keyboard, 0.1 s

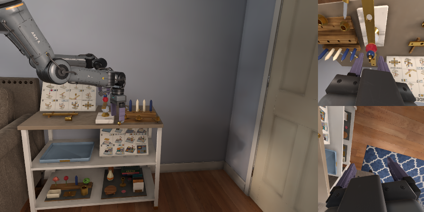R -214 346 1112, 0 100 0, 59 0 -81, 94. L -368 281 1449, 4 94 35, -100 1 8, 44. Base. Camera 1225, 1 24 97, 100 -5 0

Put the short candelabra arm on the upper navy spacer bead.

L> a11 r8 s2 k1 q3 l2
